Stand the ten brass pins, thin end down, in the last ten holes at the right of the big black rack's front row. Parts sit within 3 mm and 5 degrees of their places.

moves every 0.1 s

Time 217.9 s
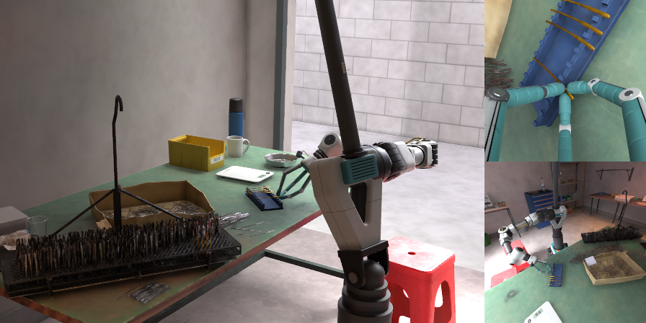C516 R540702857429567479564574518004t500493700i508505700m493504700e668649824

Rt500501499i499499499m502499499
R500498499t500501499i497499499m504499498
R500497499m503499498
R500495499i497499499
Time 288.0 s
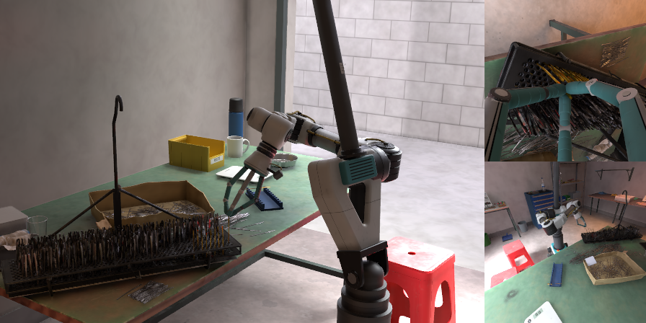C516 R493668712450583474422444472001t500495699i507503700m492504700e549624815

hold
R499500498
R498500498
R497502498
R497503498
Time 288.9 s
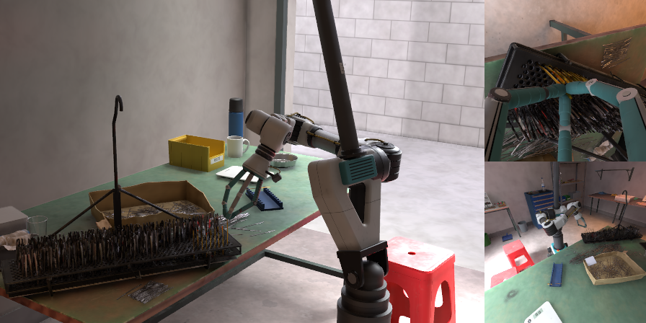C516 R492670711450583474422444472001t500495699i507503700m492504700e548625814

R500501499
hold
hold
R500501499
R500504499
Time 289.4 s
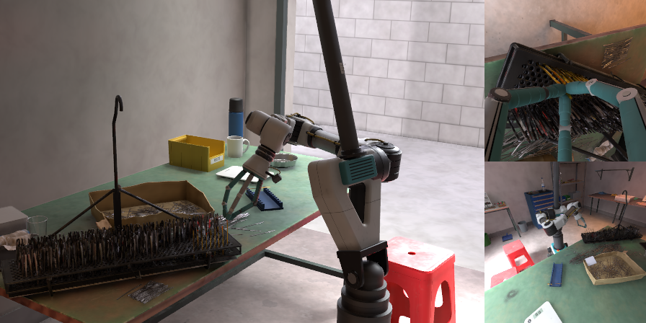C516 R492670711450583474422444472001t500495699i507503700m492504700e548626815

R500509498
R500512498
R500515498500501501500
R500516498
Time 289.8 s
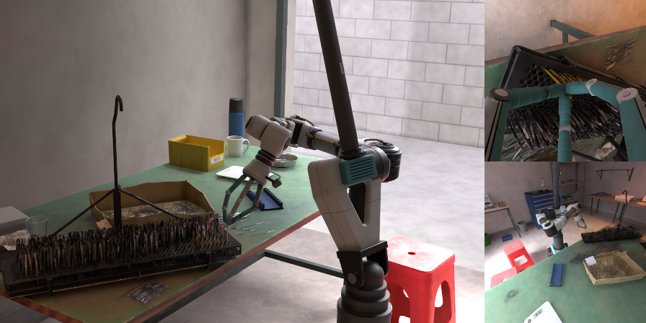C516 R492675711450583474422444473001t500495699i507503700m492504700e548628815

R500515498
R500513498
R500511499
R500508499
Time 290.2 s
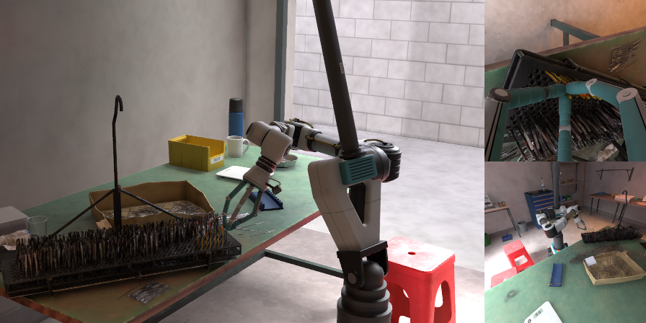C516 R492679711449582474422444473001t500495699i507503700m492504700e548630815

R500505499
R500503498
hold
hold
hold
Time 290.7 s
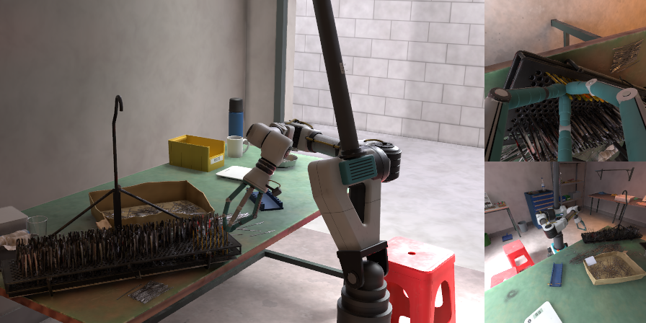C516 R492680711449582474422443473001t500495699i507503700m492504700e548631815

hold
R500500499t500498500i499500499m501500499
Rt500493501i503503500m497502500
Rt500490501i506504500m495503500
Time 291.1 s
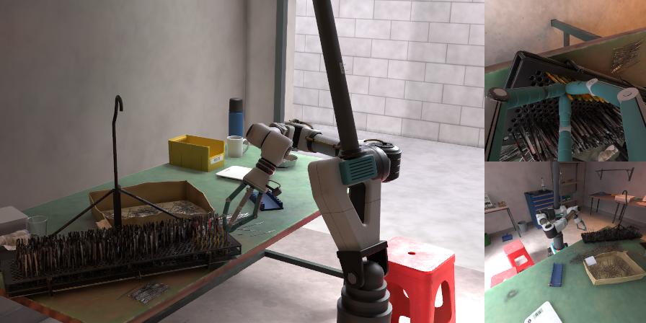C516 R492680711449582474422444473004t500492699i507504699m491505699e548631815

Ri506504500m495503500
hold
hold
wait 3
R501497499t500503499i499499500m501499500
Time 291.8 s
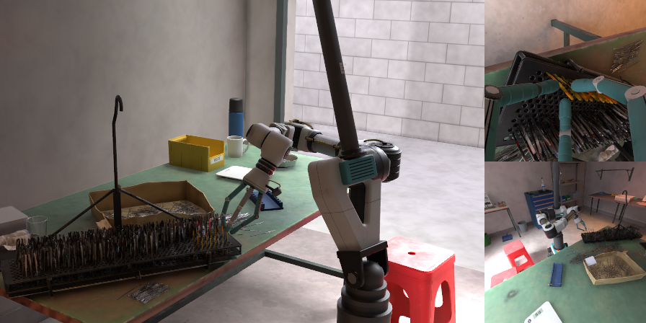C516 R492680711449582474422444473018t500485700i513508699m486508699e548631815

R504494501
R508489504500502499500t500502500
R514484509499506498500t500501500i499499500m501499500
R520478518498512496500i499499500m501499500
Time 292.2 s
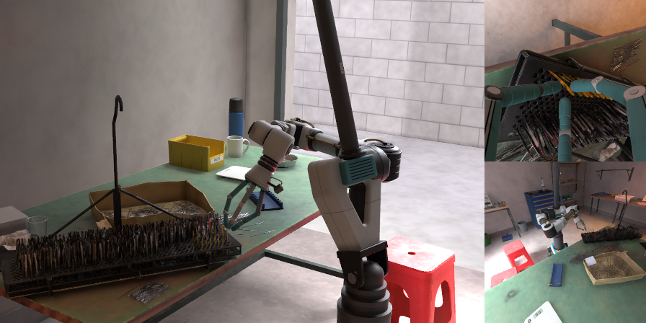C516 R495678713450583475421444475014t500488700i512507699m487507699e550629816

R525474527496518494500t500499500m502499500
R527473539495527492500t500499500i499500500m501500500
R528476548493534490500
R527479557492541489500
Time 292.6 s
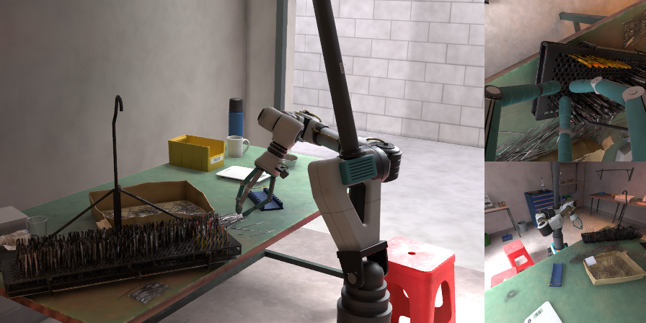C516 R503670725451585484413450500013t500487699i511506699m489506699e557623822

R524483563491545489500
R521487568491547491500
R518491571491548492500
R516494573490548494500
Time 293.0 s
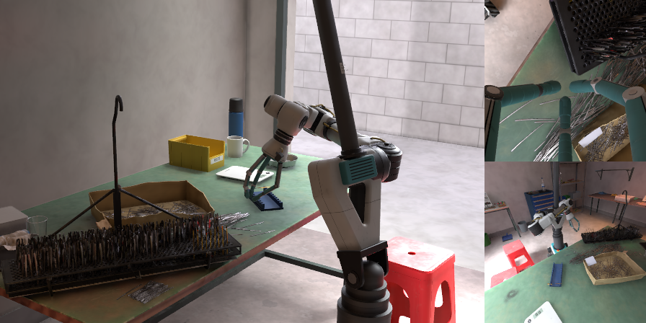C516 R510665748456590499422462550013t500487699i511506699m489506699e572620830

R514496574490549495500
R512498575489549497500
R511499576489549498500
R510501577488548500500e559512514
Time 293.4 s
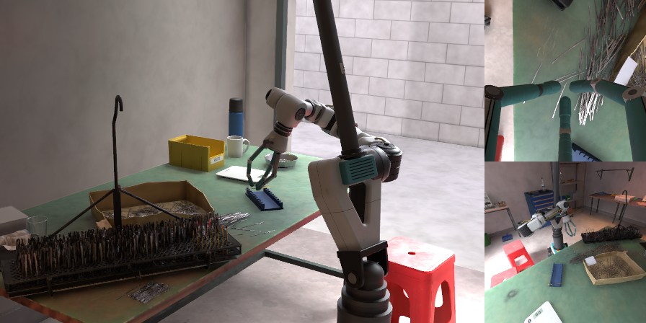C516 R515665774463592509460475588013t500487699i511506699m489506699e590622837

R509503578488548501500e558512511
R509505579487548502500
R508507579486547502500
R508509580485547503500
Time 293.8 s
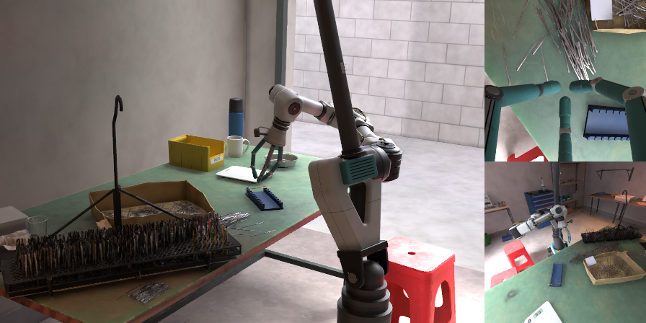C516 R518666801468594514513490599013t500487699i511506699m489506699e608626841

R507510580484547503500
R507511580483547503500
R506513579482546503500
R506516579482546502500
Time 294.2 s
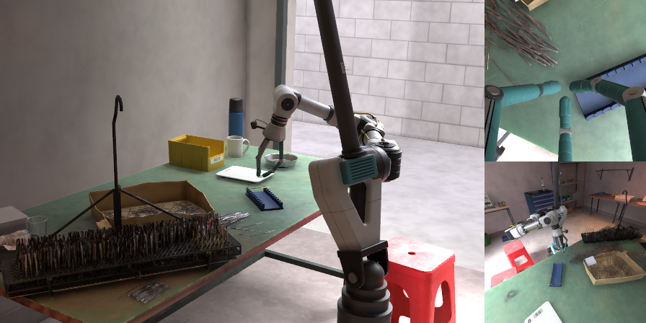C516 R520671828473596510562509578013t500487699i511506699m489506699e620632841

R506519578481545502500
R505523576481545501500
R505526575480544500500
R504529571481542499500
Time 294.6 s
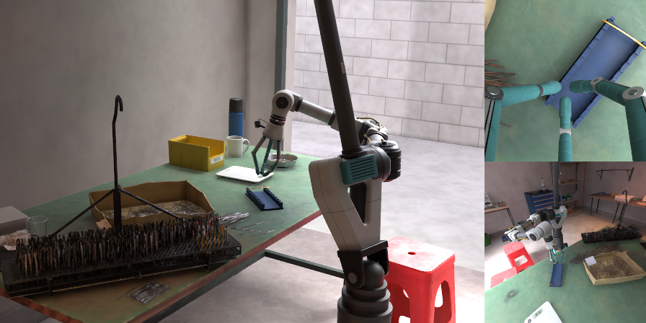C516 R521678853475597501591523534013t500487699i511506699m489506699e623637841

R504531566483538499500
R503530556486531499500
R503527545489524499500
R502521532493517499500
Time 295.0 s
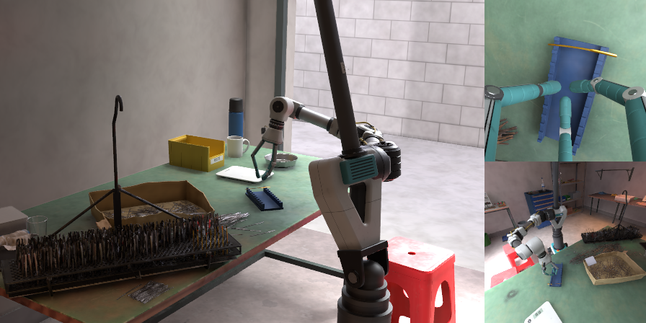C516 R522688873476597492597524492013t500487699i511506699m489506699e618640841

R501515521497511499500
R500508511
hold
R500500500500500500500
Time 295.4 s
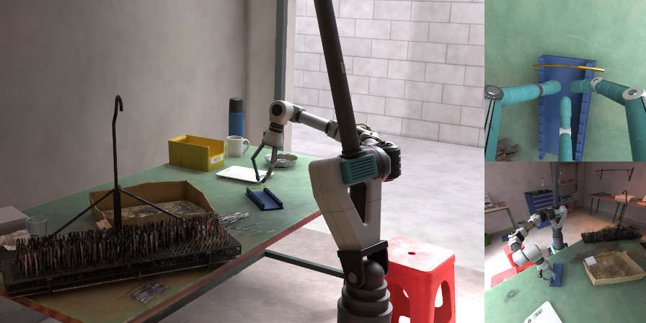C516 R523693879476597491596523482013t500487699i511506699m489506699e616642841

hold
hold
hold
R497500500501500497500
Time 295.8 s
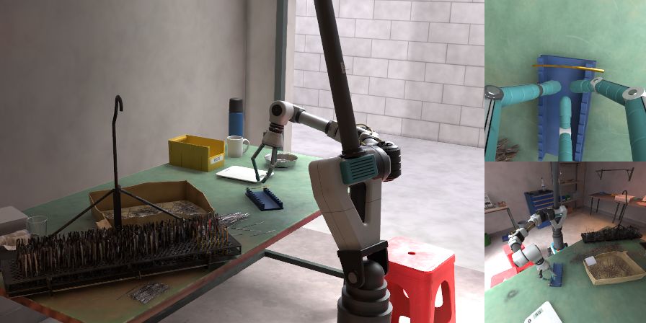C516 R523693879476597491596522483013t500487699i511506699m489506699e616642841

R492502502503500493500
R485506506505500487500
R481510508507500483500
R482513508507501483500
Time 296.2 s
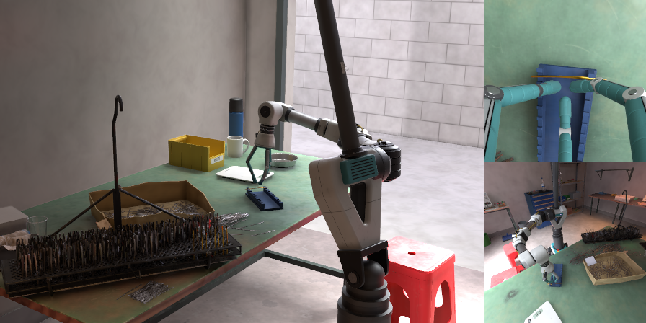C516 R519696881489599495598510483013t500487699i511506699m489506699e606639841

R486515506506501485500
R492514503
R496512501
R499508500
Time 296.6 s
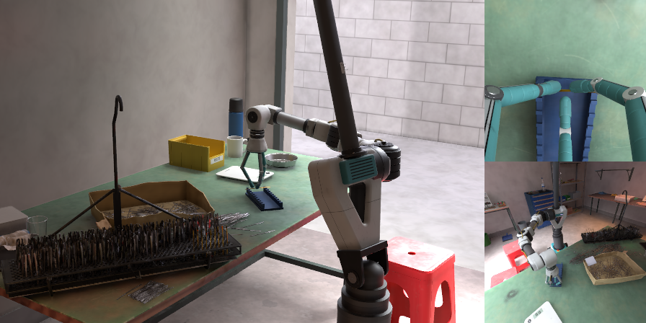C516 R517701883500600499599500483013t500487699i511506699m489506699e595638839

R500505499
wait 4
R500499499
hold
R501499499501499499500
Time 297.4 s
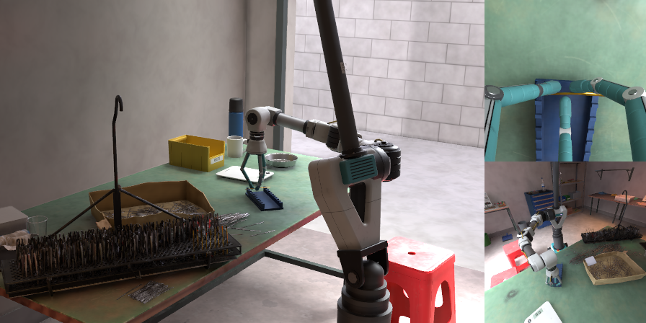C516 R516702883500600500599500483013t500487699i511506699m489506699e595638839

hold
R501499498t500505500i496498500m504498500
hold
Rt500505500i496498500m504498500
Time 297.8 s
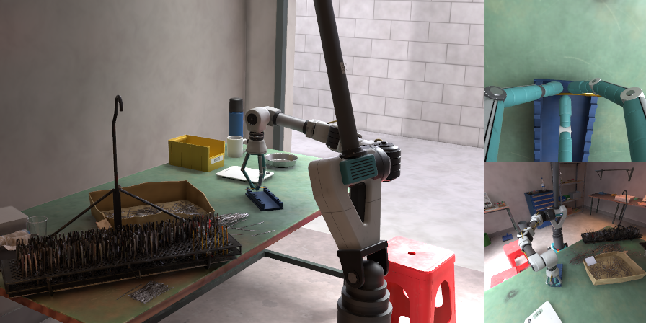C516 R517702883501600500599499484007t500491699i508505699m491505699e595638839

R500499499t500505500i496498500m499500500
Rt500499500i496497500
Ri496497500
Rt500502499i498499499m503498499
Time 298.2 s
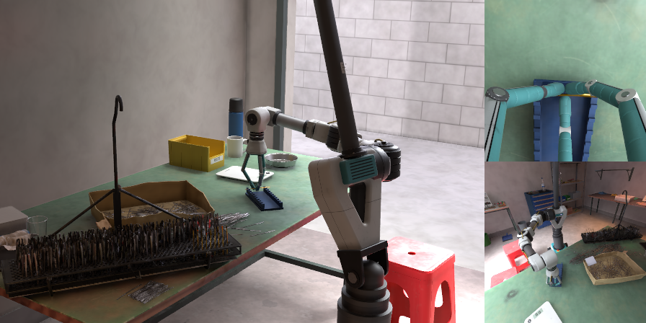C516 R517702884501600500599499484005t500491700i505502700m490505700e594638839

Ri499500499m503499499
R501498498500501500500
R502498498500502500500
R504498498500504500500
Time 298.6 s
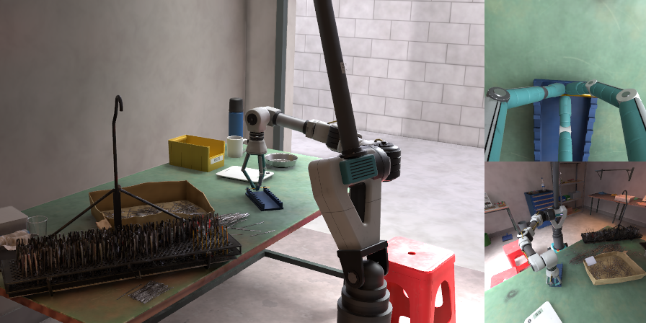C516 R517702883501600500599499483003t500494699i506503699m491505699e595638839

R507498497500505500500
R508498497500505500500
R507498497
Rt500501500i499500500m501499500
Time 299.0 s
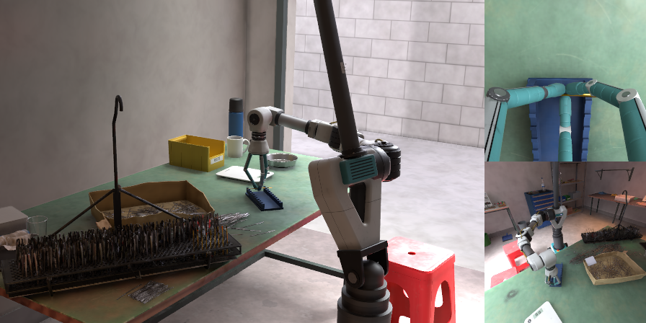C516 R519702883501600500598499478003t500494699i506503699m491505699e597639840

R502499498t500499500i500499500m500499500
Ri501500500m499501500
Rt500498500i502501500m499501500
Rt500498500i502502500m498502500
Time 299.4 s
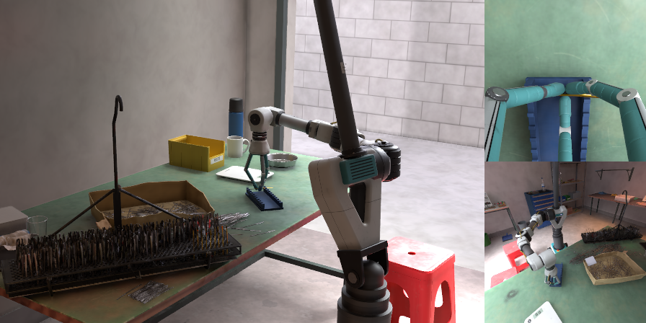C516 R520702883501600500597499477005t500492699i507503700m490506700e598639840

Rt500496500i504503500m497502500
Rm499501500
Rt500497500m501499500
hold
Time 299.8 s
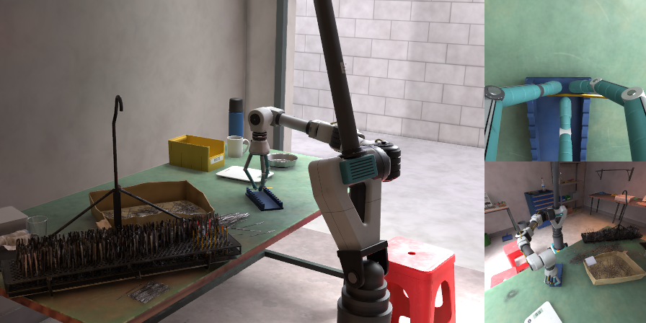C516 R520702883501600500597499477012t500487699i511506700m489506700e598639840

hold
hold
hold
R500497498
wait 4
R500496499
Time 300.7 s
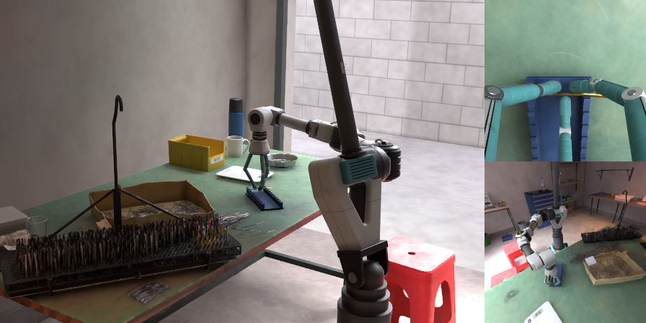C516 R520702883501600500597499478012t500487699i511506700m489506700e598639840

R501492499500500501500
R502487499500499503500
R505484499500497506500
R509486500500493512500
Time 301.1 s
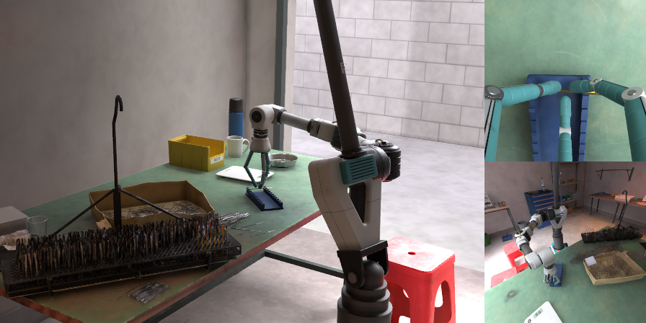C516 R520699883498600500598502479012t500487699i511506700m489506700e600638840

R513490501500490518500
R518495502499487523500e559516501
R520497502499485526500
R520498502499484527500
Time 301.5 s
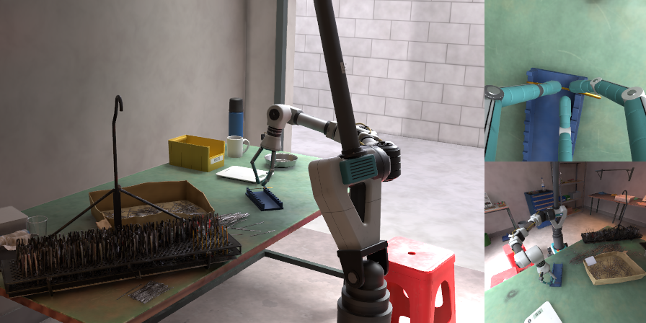C516 R523697884475597497597524492012t500487699i511506700m489506700e618642841

R520499503500484528500
R520500503500484528500
R520501504500484528500
R519502504500485527500
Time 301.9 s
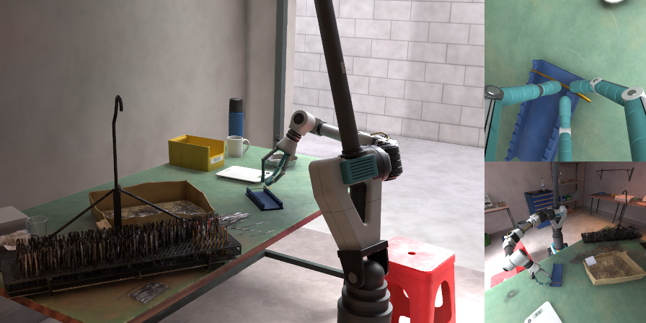C516 R528697884448585489584553508012t500487699i511506700m489506700e636650838

R516504504500486525500
R513507503500489520500
R509510502500492515500
R505512500
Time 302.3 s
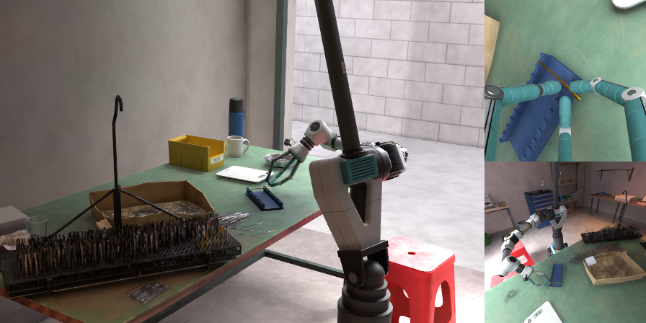C516 R532698885431570481567572519012t500487699i511506700m489506700e643657834

R502511499
R500508499
R500504498
R500502498
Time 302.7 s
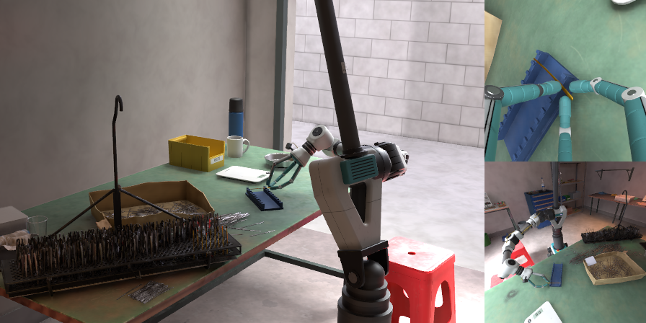C516 R532701886429567479564574520012t500487699i511506700m489506700e644659834

hold
hold
R499499498
R498499498499500500500t500502500i497498500m503499500
Rt500505500i496497500m505498500
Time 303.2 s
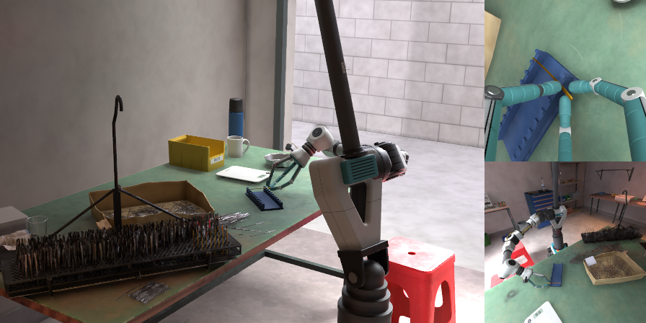C516 R532702885429567479564574519009t500488699i509505700m491505700e644659834

R499499498i496497500m505497500
Rt500505500i495497500m505497500
Rt500505500i499500499m500500499
Rt500505500m500501499
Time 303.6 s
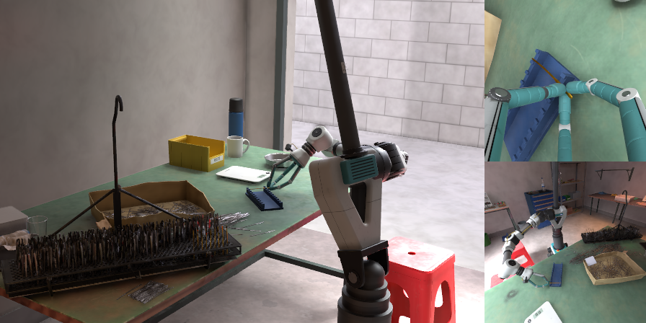C516 R532702885429567479564574519002t500495700i508504700m492504700e643659834

Rt500501499i495498498m505498498
R500498499
R500497499m506496499
R500495499m505498499
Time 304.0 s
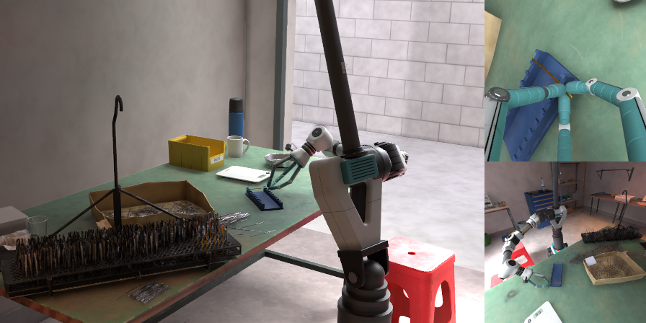C516 R532702885429567479564574519001t500494699i507503700m493502700e643659834

R500491498
R499485498
R499479498
R498476498
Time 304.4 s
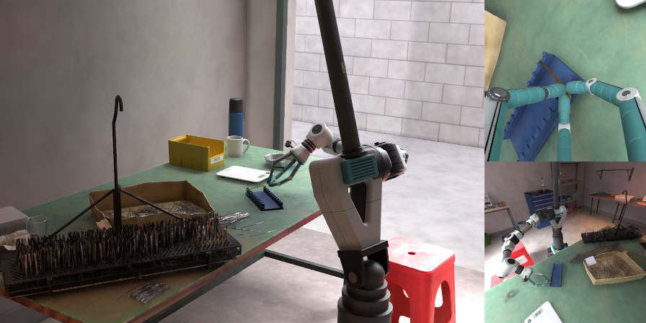C516 R531697885429567479564574519001t500495699i507502700m493502700e643658834

R498475498
R498479498
R499484498
R500490498
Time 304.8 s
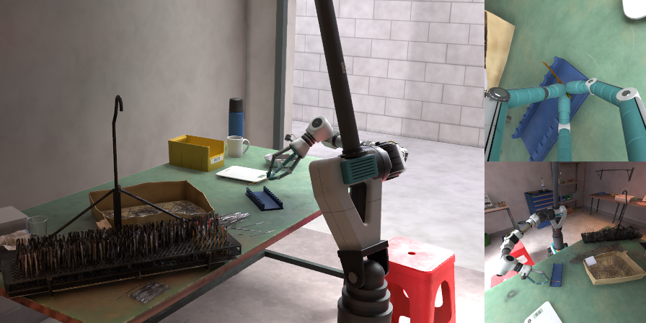C516 R531691885429567479564574519001t500495699i507502700m493502700e643656835

hold
R500497499
hold
hold
hold
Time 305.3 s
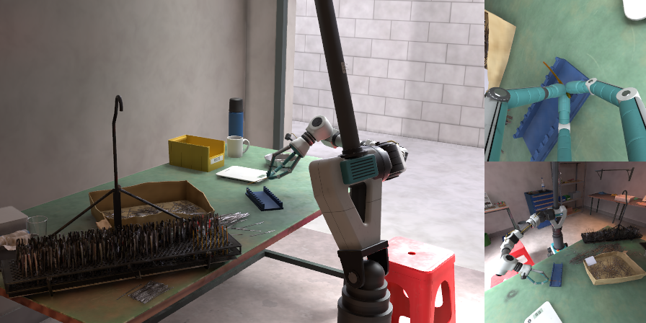C516 R531691885429567479564574519001t500495699i507502700m493502700e643656835

R499494494502499500500
R499489489504498499500
R498480480509495498500
R497472470514492496500
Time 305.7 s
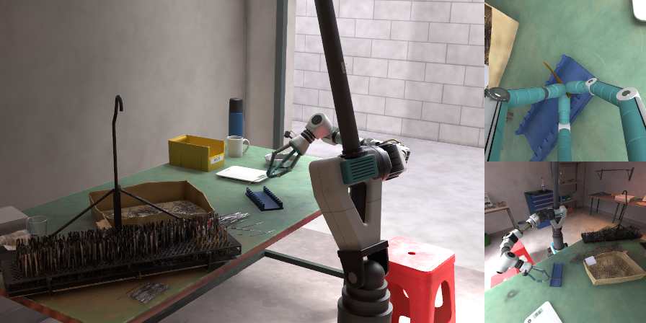C516 R531687882430569480564572525001t500495699i507502700m493502700e645654835

R495464457521487494500
R493459445527483491500
R491457435533478489500
R490459428536474487500
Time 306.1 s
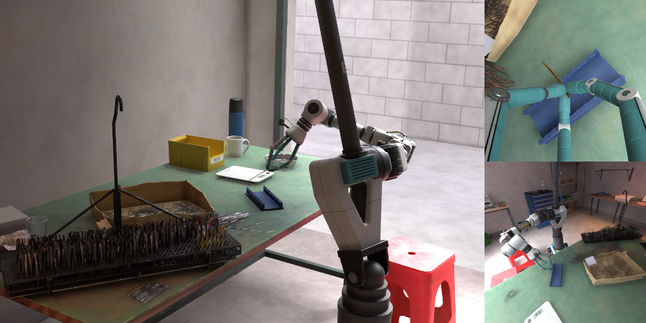C516 R529675864440580491562553558001t500495699i507502700m493502700e649647834

R490464423536470486500
R489467421535468484500e474476511
R489471419532465484500
R488474418530463484500
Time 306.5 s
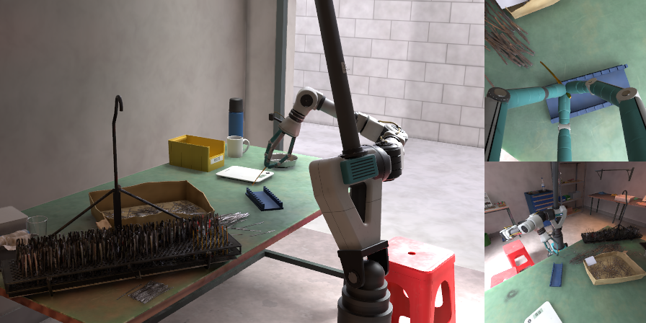C516 R527666840455589506539513591001t500495699i507502700m493502700e641639837

R488478417527461484500
R488480416525460484500
R488482415522459486500e436472506
R487484415519457487500e440463501
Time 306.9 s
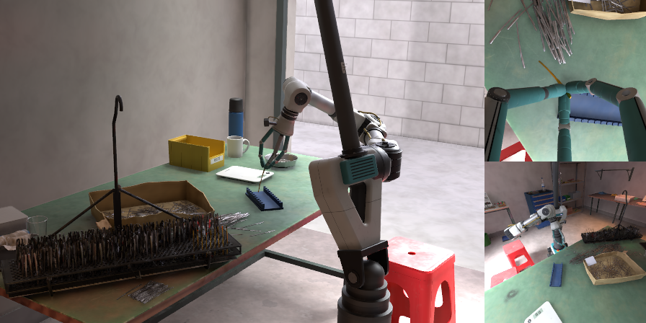C516 R523660813465593515494482598001t500495699i507502700m493502700e621630841

R488487415516456489500e444463497
R488489416514454491500e449457491
R488492416512453493500e449464488
R487493417511452495500e448473487
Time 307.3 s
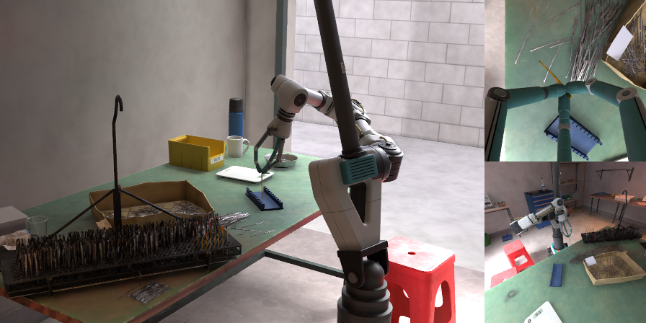C516 R520656785467594514444469577001t500495699i507502700m493502700e602616838

R486496417509452498500e446486486
R485498417507451501500e447495485
R484500418506451504500
R484502419506451507500
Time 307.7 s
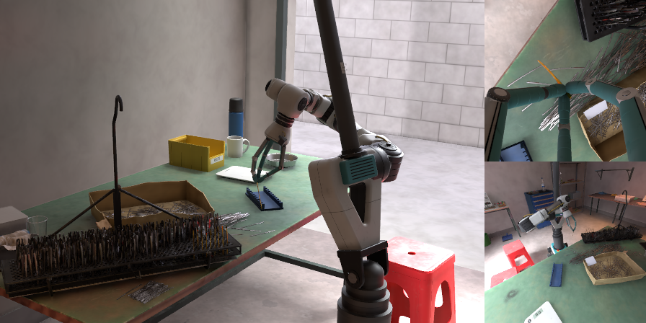C516 R515656757462592502413463533001t500495699i507502700m493502700e582611832

R481506421506452510500
R479509422505454512500
R476514426504460512500
R473517432504466511500
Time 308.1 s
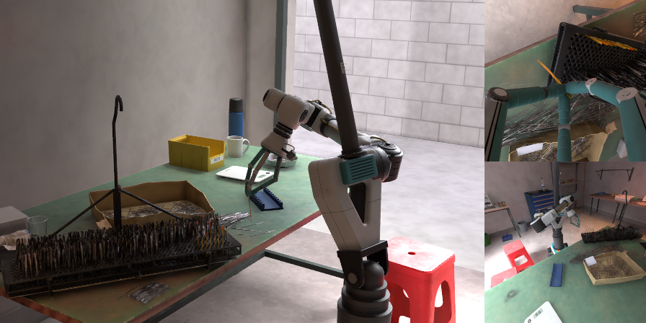C516 R507659731453587486414451485001t500495699i507502700m493502700e565615825

R474518442503474509500
R476517453502482507500
R481514467501490504500
R486511478500495503500
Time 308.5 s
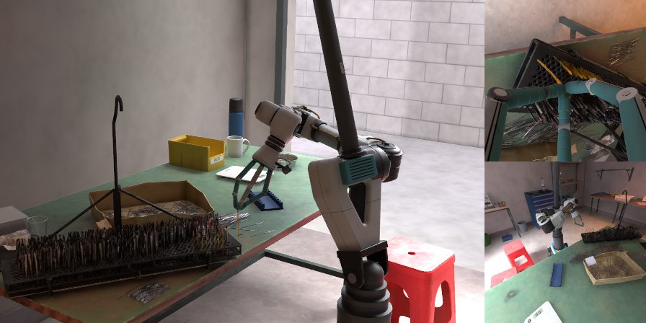C516 R499665716451584479422446467001t500495699i507502700m493502700e553619817

R492507488
hold
hold
hold
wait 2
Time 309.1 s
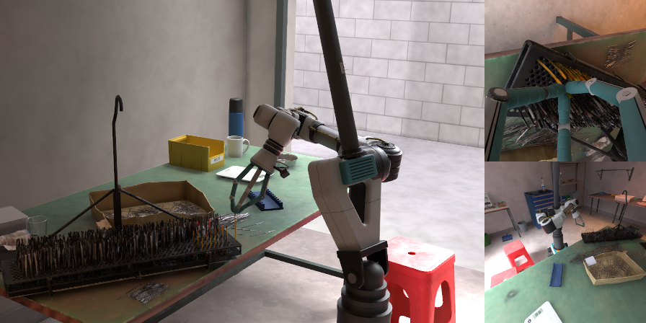C516 R498666714450584478423445467001t500495699i507502700m493502700e551620815

hold
hold
R499500499
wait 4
R499500497
